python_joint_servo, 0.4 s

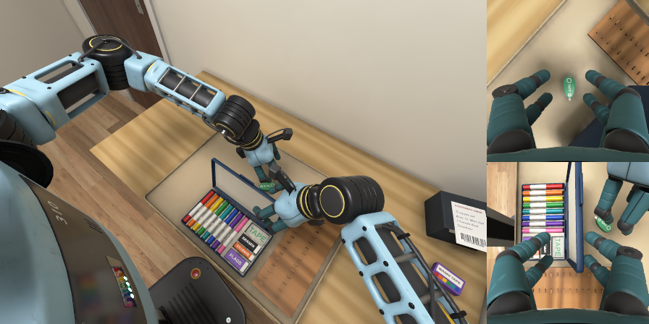R joints 77 50 -85 115 101 -64 51, 399 -52 937, -11 52 -85, 99 15 -3, 44, tips 19 -30 131, 19 30 131, -19 30 131, -19 -30 131. L joints 81 36 -95 107 -115 62 -50, 498 35 895, 33 -26 -91, -61 -79 1, 45, tips 19 30 131, 19 -31 131, -19 -31 131, -19 30 131. Torso joints 692. Base. Camera 225 -176 1431, 35 43 -83, 75 -67 -3
right.servo_j([1.336, 0.873, -1.483, 2.002, 1.761, -1.112, 0.888])
right.gripper.move(0.044)
right.move_thumb(0.019, -0.030, 0.131)
right.move_index(0.019, 0.030, 0.131)
right.move_middle(-0.019, 0.030, 0.131)
right.move_ring(-0.019, -0.030, 0.131)
left.servo_j([1.422, 0.621, -1.663, 1.872, -2.012, 1.082, -0.870])
left.gripper.move(0.045)
left.move_thumb(0.019, 0.030, 0.131)
left.move_index(0.019, -0.031, 0.131)
left.move_middle(-0.019, -0.031, 0.131)
left.move_ring(-0.019, 0.030, 0.131)
torso.move(0.692)
base.move(0.000, 0.000, 0.000)

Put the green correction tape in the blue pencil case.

right.servo_j([1.336, 0.875, -1.483, 2.004, 1.762, -1.113, 0.888])
right.gripper.move(0.043)
right.move_middle(-0.019, 0.029, 0.131)
left.servo_j([1.319, 0.536, -1.731, 1.753, -2.157, 0.998, -0.793])
